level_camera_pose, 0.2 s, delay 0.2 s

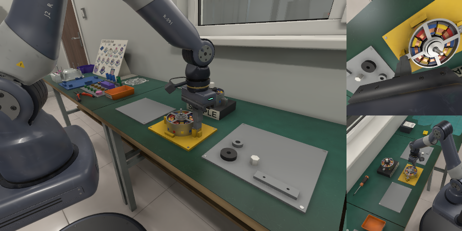R 63 292 502, 0 100 0, -52 0 85, 0. Base. Camera 343, -2 45 89, 100 6 0
R516573375500600500448500585000 B500500500

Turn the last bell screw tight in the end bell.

R514574375500600500538500592000
